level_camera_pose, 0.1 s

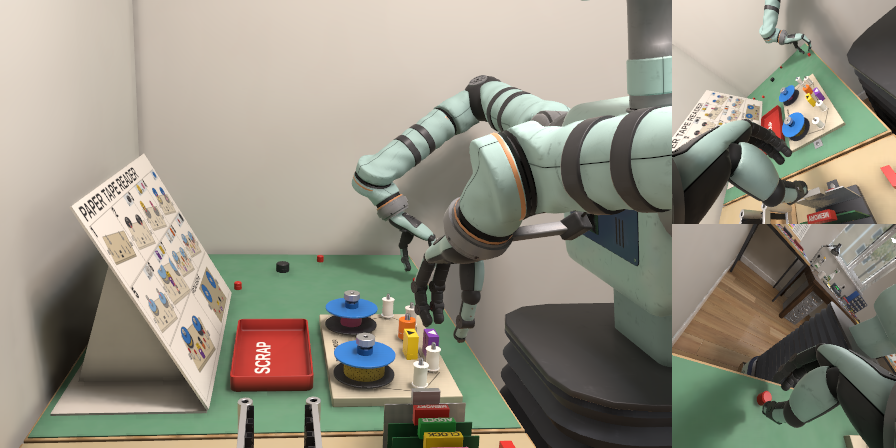R 174 401 1252, 0 100 -1, 91 0 -42, 23, tips 13 21 104, 20 57 105, 5 58 105. L 125 266 644, 0 100 0, 42 0 -91, 33, tips 13 -17 104, 18 -62 105, 3 -62 105. Base. Camera 438, 1 25 97, 100 -3 0
R544600563500600499591500458023t500500500i500500500m500500500 L531567411500600500542500409033t500500500i500500500m500500500 B500500500

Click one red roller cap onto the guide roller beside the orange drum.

R544605563500600500591500458023t500501500
